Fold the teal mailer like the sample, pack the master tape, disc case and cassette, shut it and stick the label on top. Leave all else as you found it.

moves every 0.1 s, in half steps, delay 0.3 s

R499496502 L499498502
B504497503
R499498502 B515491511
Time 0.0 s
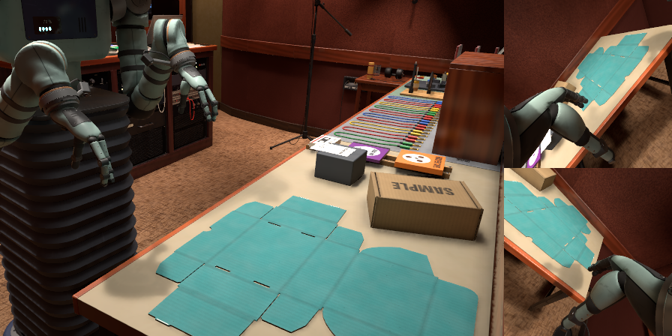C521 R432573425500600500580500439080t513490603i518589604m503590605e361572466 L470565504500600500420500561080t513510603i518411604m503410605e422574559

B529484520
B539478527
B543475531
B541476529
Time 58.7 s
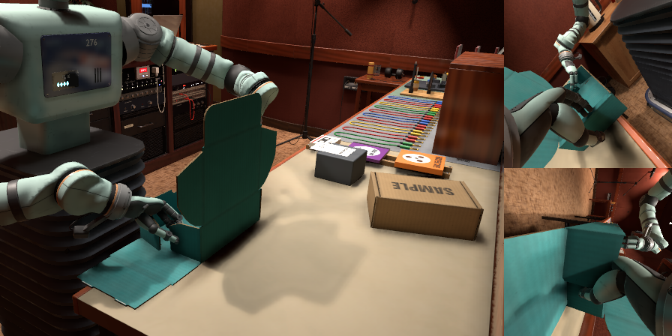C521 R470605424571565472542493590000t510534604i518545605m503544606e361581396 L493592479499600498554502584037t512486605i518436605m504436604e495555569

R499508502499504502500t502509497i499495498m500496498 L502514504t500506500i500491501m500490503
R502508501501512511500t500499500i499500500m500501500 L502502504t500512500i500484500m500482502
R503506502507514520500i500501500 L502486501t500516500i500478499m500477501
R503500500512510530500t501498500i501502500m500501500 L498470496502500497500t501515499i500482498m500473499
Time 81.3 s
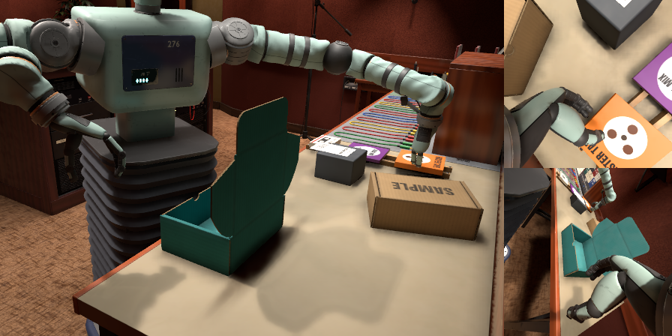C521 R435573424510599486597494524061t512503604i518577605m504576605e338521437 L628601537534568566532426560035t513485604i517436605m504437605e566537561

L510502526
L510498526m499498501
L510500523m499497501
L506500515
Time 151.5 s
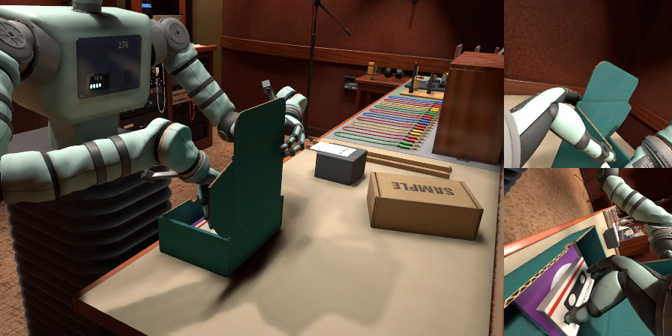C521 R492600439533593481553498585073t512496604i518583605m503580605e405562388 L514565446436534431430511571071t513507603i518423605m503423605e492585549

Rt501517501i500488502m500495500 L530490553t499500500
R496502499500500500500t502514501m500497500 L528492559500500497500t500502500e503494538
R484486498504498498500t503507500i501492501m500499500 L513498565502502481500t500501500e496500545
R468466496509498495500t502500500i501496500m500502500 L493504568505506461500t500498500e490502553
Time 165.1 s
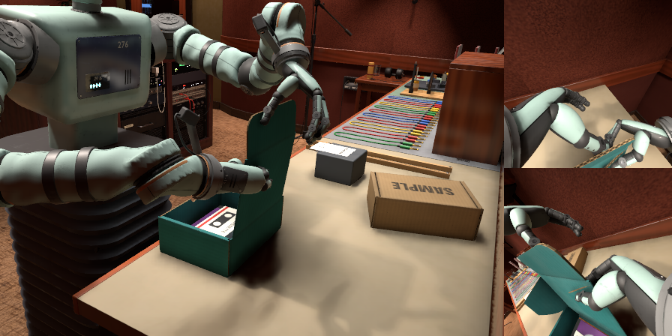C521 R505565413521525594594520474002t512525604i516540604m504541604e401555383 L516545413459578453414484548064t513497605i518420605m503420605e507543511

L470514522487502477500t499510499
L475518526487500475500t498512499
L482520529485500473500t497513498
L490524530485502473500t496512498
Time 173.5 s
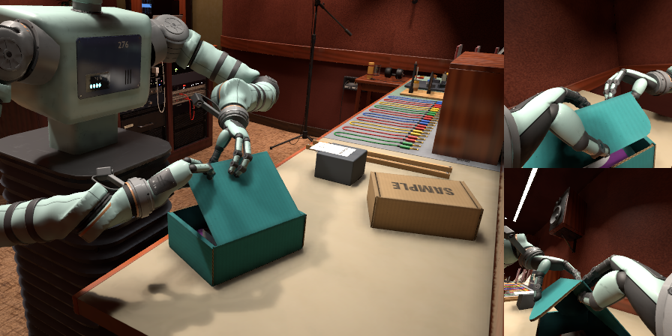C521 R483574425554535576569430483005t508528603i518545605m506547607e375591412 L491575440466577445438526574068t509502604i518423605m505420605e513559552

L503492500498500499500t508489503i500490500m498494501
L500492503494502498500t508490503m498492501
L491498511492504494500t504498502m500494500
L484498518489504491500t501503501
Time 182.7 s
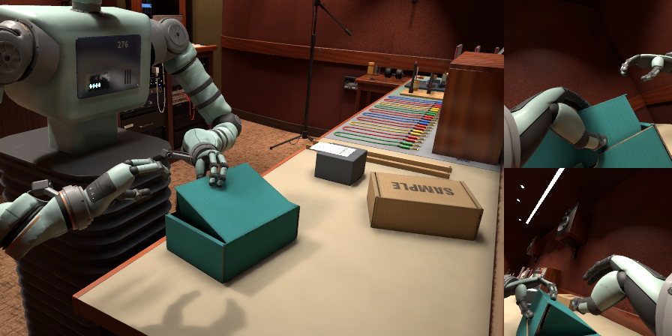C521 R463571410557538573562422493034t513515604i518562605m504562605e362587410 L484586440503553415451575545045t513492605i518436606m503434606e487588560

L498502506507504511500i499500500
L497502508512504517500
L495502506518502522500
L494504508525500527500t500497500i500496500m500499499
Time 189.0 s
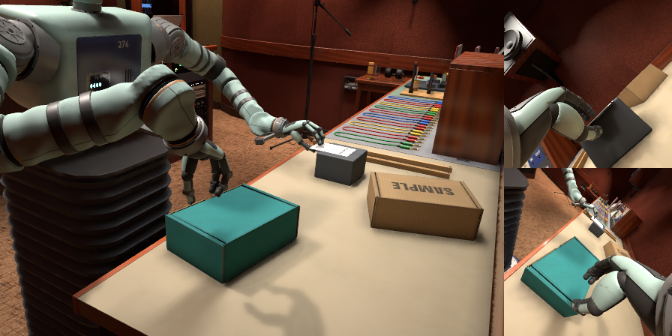C521 R484575410495600505567500574039t512514604i518565605m504565605e402548381 L554595544568558455452582532017t513477605i517448606m503447605e472553620

Lt500494500i500501499m500506500
Lt500494499m500501499
Lt500493500
L500494500t501494498i500506498m500505498
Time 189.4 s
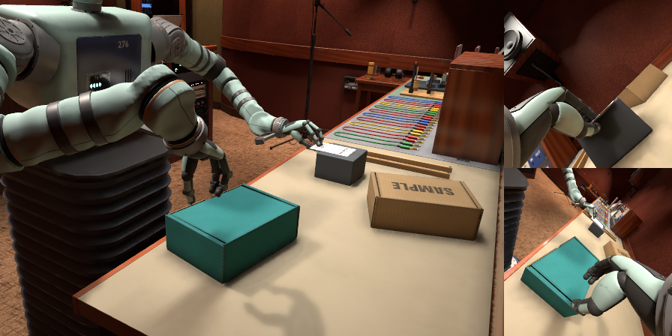C521 R484575409495600505567500574039t512514604i518565605m504565605e403548381 L554595544568557455452582532006t513471605i518453607m503452606e472553620

L497486500t501493497i500509498m500507498
L496476502t501492496i499509497
L492468504t501491497i499509497m501506498
L487464507t500491497
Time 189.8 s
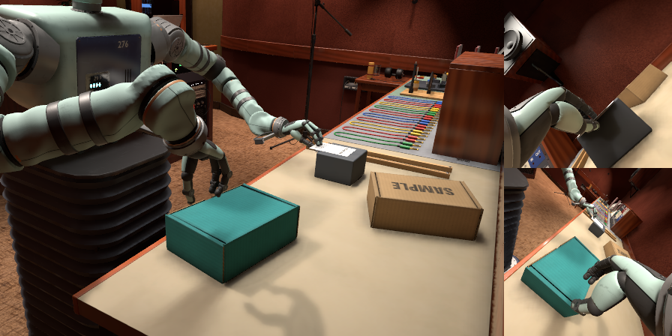C521 R484575410495600505567500574039t512514604i518565605m504565605e403548381 L554594544568558455452582532001t513467605i518454606m503453606e472552620

L485458509t500490496i500507497
L480450513t501489496i499508497m500504498
L475438516498500499500t501488496i499509497
L470424520t501488495e467446523
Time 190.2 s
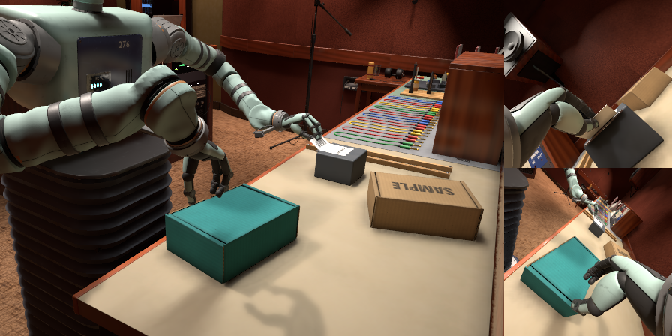C521 R484575409495600505567500574039t512514604i518565605m504565605e402548381 L553588545568558455452582532000t513466604i518457605m504456606e470546623

L463416522e442464526
L463424522e430486525
L468440521e438504515
L480464513e465506506
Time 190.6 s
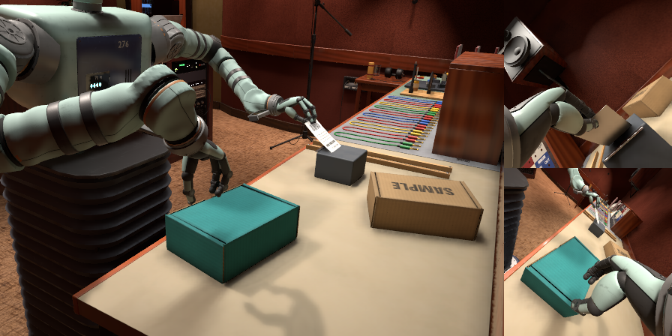C521 R484575410495600505567500574039t512514604i518565605m504565605e403548381 L547574548568558455452582532000t513465604i518457606m503456605e462535628

Le488504503
hold
hold
L500496474
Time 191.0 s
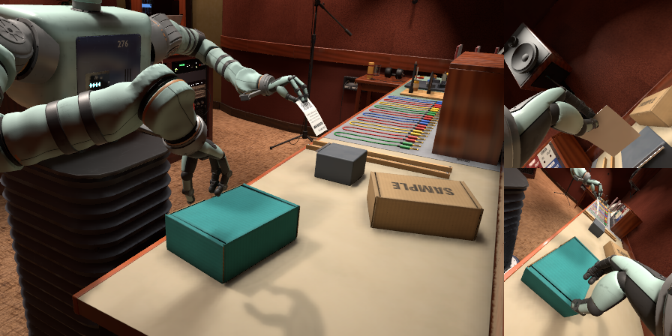C521 R484574410495600505567500574039t512514604i518565605m504565605e403548381 L541564552568558455452582532000t513465604i518457606m503456605e454534630

L499496446500502500500
L500498414500504500500
L502498390e609502460
L499498378500504500500
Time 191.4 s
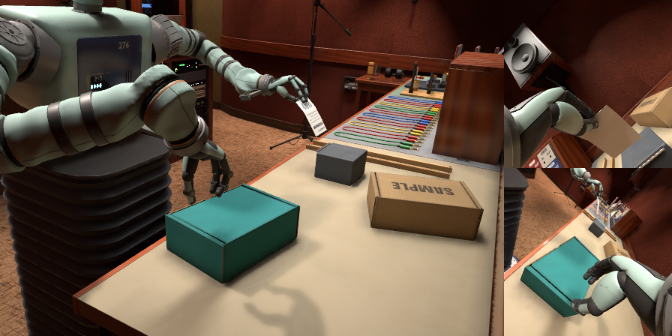C521 R484575410495600504567500574039t512514604i518565605m504565605e403549381 L542564548568557454452582532000t513465604i518457606m503456605e459534629

L492498373
L478496372500506500500
L461496371502508501500e569594414
L452498372502508501500e560592400
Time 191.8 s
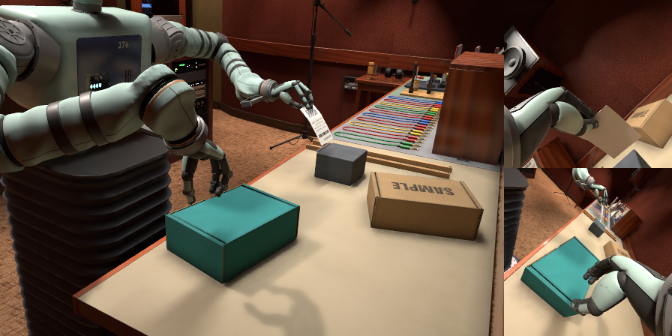C521 R484575409495600504567500574039t512514604i518565605m504565605e403548381 L543564524567557453453582532000t513465604i518457606m503456605e481543618

L447498373500508500500e548592388
L439498377500508500500e534588380
L433500380500506500500e521580372
L426500387499506502500e505572370
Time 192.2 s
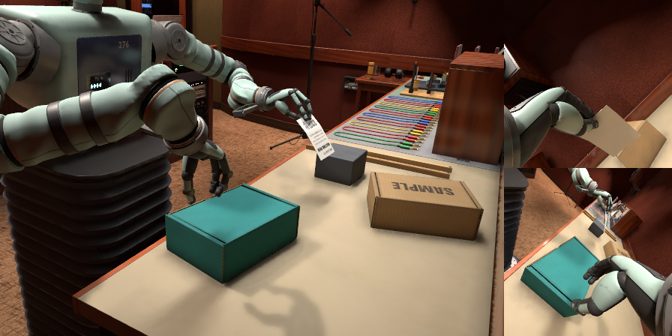C521 R484575410495600504567500574039t512514604i518565605m504565605e402548381 L535564496566557451455582535000t513465604i518457606m503456605e494564597

L417498395499506502500i499509495e491562374
L409498402500506500500e477554376
L404498405498506499500e466546380
L403498410e457536386
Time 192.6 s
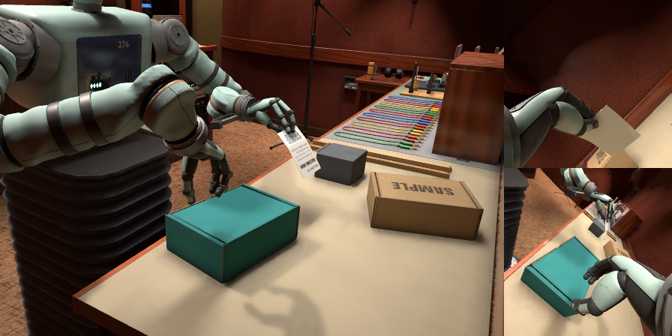C521 R484575409495600505567500574039t512514604i518565605m504565605e402548381 L520565470563558449455582537000t513466604i518458606m503456605e495580569

L409502415499504502500e455524395
L435514427e466510423
L466528443500504500500
L491536465
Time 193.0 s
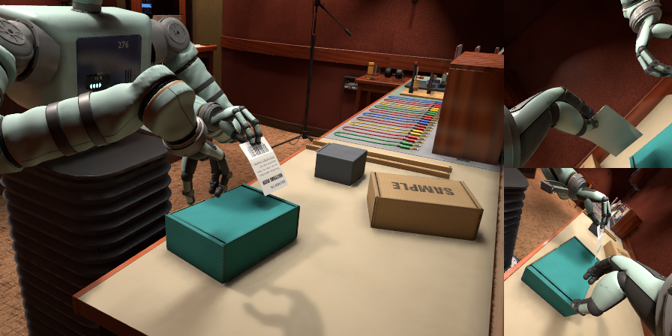C521 R484575409495600505567500574039t512514604i518565605m504565605e402548381 L502566451563557447457582537000t513465604i518457605m503456605e489587549

R505498506 L504540488
R520506520 L499534504498502499500
R539516535 L489526514497500498500
R561524552 L483526519495500496500
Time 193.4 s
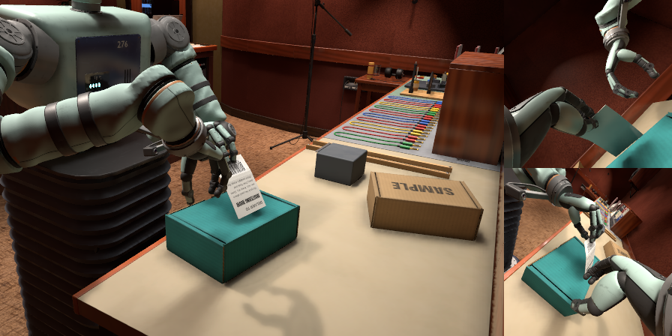C521 R484575409495600505567500574039t512514604i518565605m504565605e403548381 L493573437562557446458582538000t513465604i518457605m503456605e483589537

R574530565500498500500 L483528519494500495500e497506520
R566538561 L487530517495500494500
R552540550 L488530516495500494500
R531536532 L489526511
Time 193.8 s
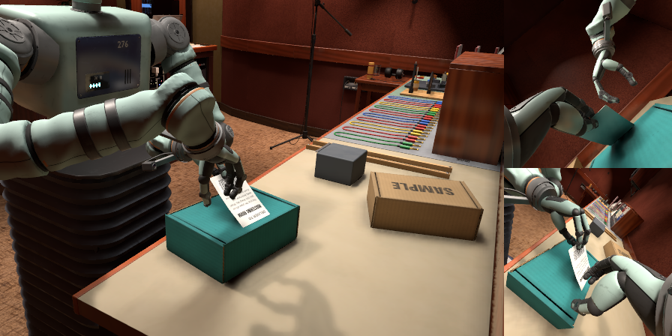C521 R492579416495600505567500574039t512514604i518565605m504565605e411551385 L491579439563555444459584537000t513465604i518457605m503456605e481591541

R512532517 L489520507
R503528510 L494510505
R501524506
R501512506
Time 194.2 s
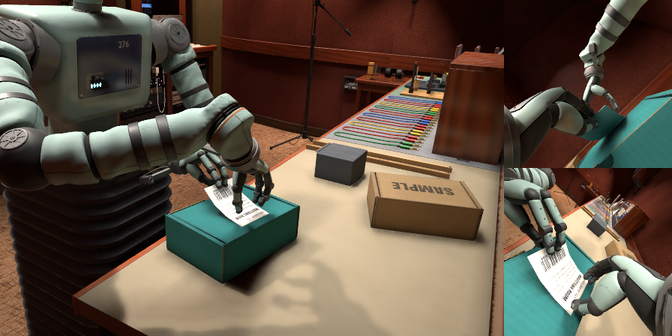C521 R504588426494600505566500575039t512514604i518565605m504565605e423557394 L489586442565550442463587533000t513465604i518457605m503456605e479593545

hold
Rt500500501m500502502
hold
Rm499503502
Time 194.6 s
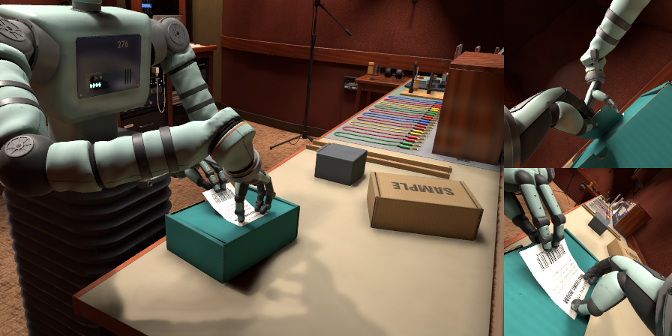C521 R505592428495600505567500575039t512513604i518565605m504564604e423558395 L488587443565550442463587534000t513465604i518457605m503456605e479593545

Rt501501500m499504502
Rm499505502 Lt500494498i499505498m500502499
Lt501500500i500501500m500501500
Rm500506502 Lt500501500i500499500m500499500
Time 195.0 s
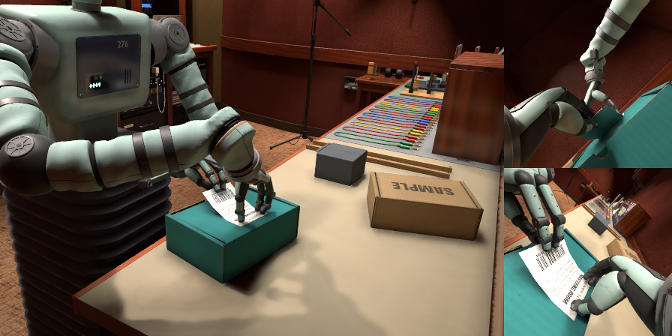C521 R505592428495600505567500575039t512513605i518565605m503563605e423558395 L488587443565550442463586534000t513465604i518457605m503456605e479593545

Lt500502500i500498500m500498500
R499506502 Lt500502500i500497500m500497500
Rt501501500m500507502 Lt500503500i500497500m500497500
R499506502 Lt500510500i500491500m500490500
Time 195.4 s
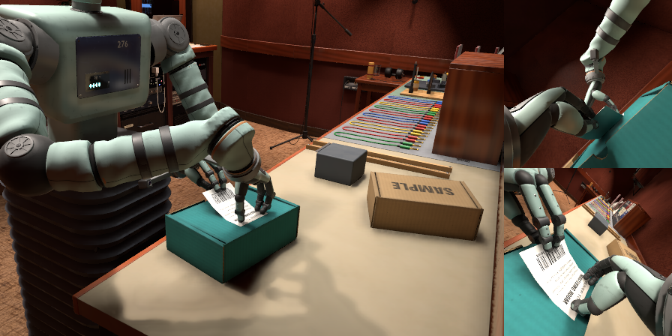C521 R505592428495600505566499575038t512513605i518565605m503563605e423558395 L488587443565550442463586534000t513467604i518456605m503456606e479593545

Lt500515500i500488501m500488500
Rm499508502 Lt500516499i500489500
Rt501501500 Lt500512499
Rm499509502
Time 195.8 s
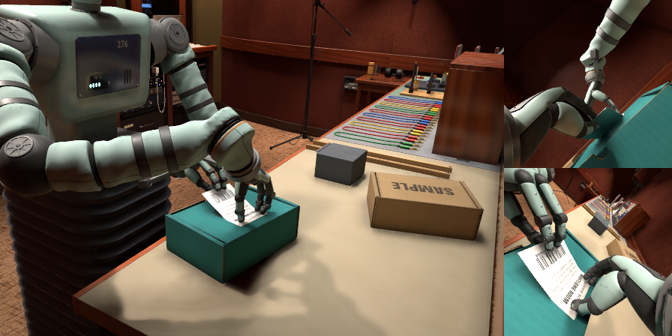C521 R505592427496600505567499575038t512513605i518565605m504564605e423558395 L488587443565550443463586534011t513474604i518450605m503449606e479593545

hold
Rm499509503 Lt500502500
Lt500499500
Rm499509503 Lt500494501
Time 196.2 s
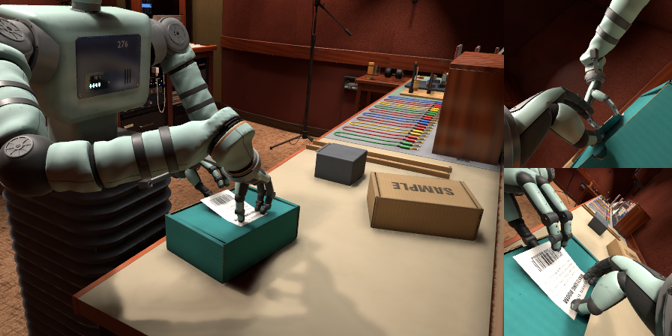C521 R505592427495600505567499575038t513513605i518565605m504564605e423558395 L488587442565550443463587534031t513486604i518442605m503442606e479593545

Lt500493501
Rt500499500m500510502
hold
Rt499499500 L494498508
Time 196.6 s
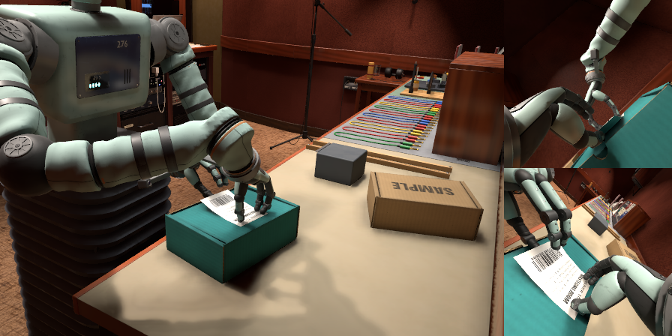C521 R505592427496600505567499575038t513514605i518565605m503564605e423558395 L488587443565550442463587534030t513484604i518441605m503442606e479593545

Rm500511503 L480496520
L482490534503504502500
L497480546508508509500e523494543
L529468558517514518500e549476558
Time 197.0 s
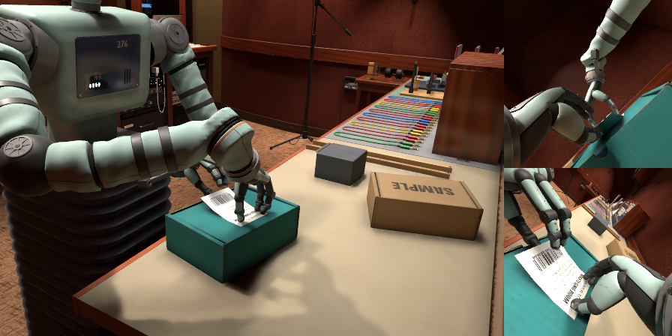C521 R505592427496600505567499575038t513514605i518565605m503564605e423558395 L487587444565550443463586534026t513480605i518441605m503442606e478593546

Rm500511502 L563462566526518525500e573452576
R499502504 L582464574528518526500e581432588
R495492506 L584472580523514526500e574418597
R485488516 L582480584522510524500e566400601
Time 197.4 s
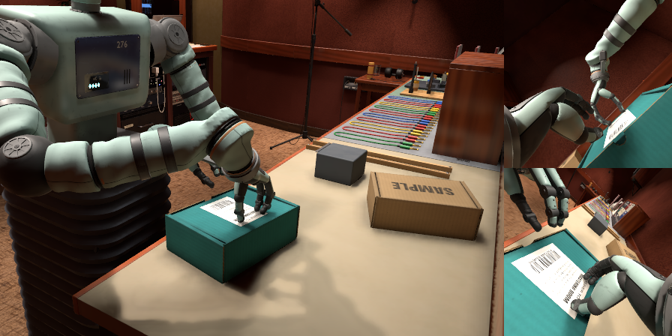C521 R505592427496600505567499575039t513513605i518565605m504565605e422558395 L489583454554562443458579545026t513480605i518441605m503442606e488588559

R468490528m500503501 L580484582521510522500e556380604
R465500529m500493499 L579486584521510522500e540362602
R481512515m500491498 L579486584523508523500e525350592
L582484584523508523500e507346576
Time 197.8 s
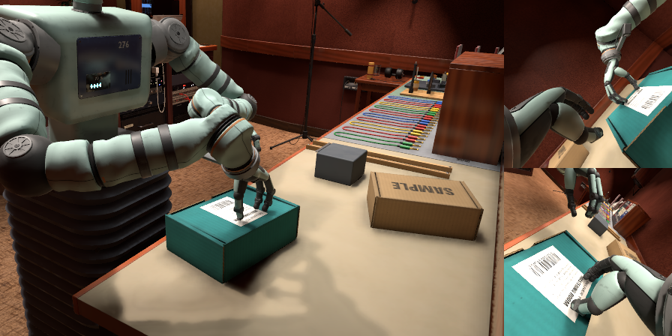C521 R504591429495600505567500575044t512513605i518565605m503575607e422558394 L505578470537578450451562561026t513480605i518441605m503442606e500573576

R498498499m500496499 L583486582522508524500e493352558
R487492507m500496500 L580486577520508523500e487372536
R466488527 L569486568518506519500
R462496529m500499500 L552486553515504514500
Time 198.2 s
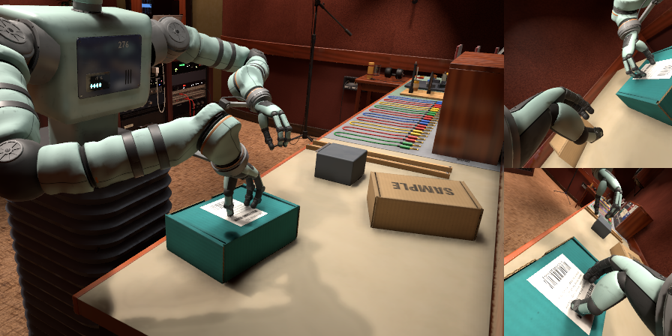C521 R500592433495600505567500575041t512513605i518565605m503568605e419560393 L524576491517592464447540575026t513480605i518441605m503442606e504533599

R479508514 L533488536508504509500
Rm500501500 L517494518504504505500
R499496502
R487488510 L497500500502500501500
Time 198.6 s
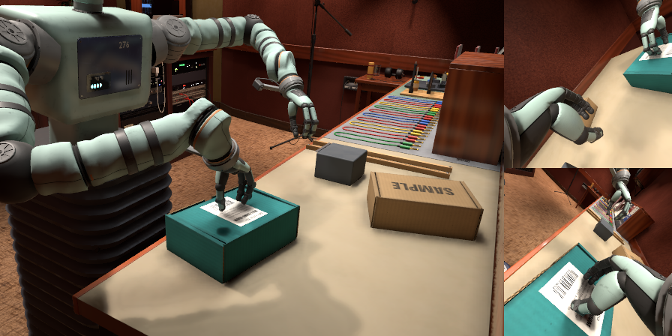C521 R494591437495600504567500575039t512513605i518565605m503565605e415561392 L538573504503596474447524581026t513480605i518441605m503442606e502517603

R466488527 L496498499
R462496529
R481508515
R495510504
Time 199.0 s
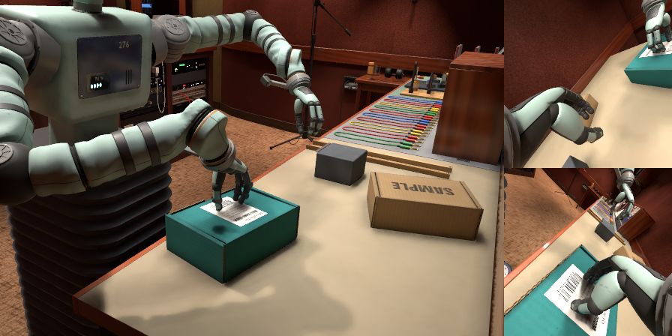C521 R492591439495600505567500575040t512513605i518565605m503566605e414561391 L540574506501597475447522582026t513480605i518441605m503442606e502517603

R498496499
R493472492
R483444482
R472434458501508496500e469468471
